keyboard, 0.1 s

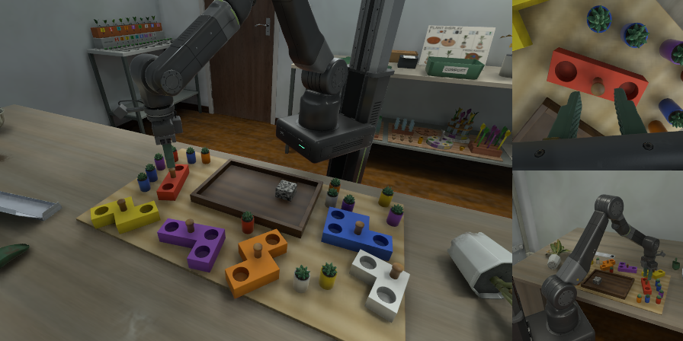R -232 357 607, 0 100 0, -35 0 94, 36. Base. Camera 454, 0 54 84, 100 0 0

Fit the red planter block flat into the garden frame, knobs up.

> f9
